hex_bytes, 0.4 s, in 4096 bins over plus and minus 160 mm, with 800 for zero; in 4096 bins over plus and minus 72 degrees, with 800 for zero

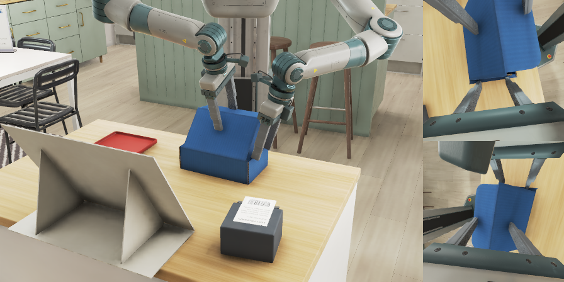R 34 516 1370, 16 94 29, -46 33 -83, 91. L 135 591 1284, -24 96 13, 49 0 87, 69. Base. Camera 674, -1 40 92, 100 2 0

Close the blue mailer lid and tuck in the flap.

80582A89A6857FA80567B80080080080080080071F800800800
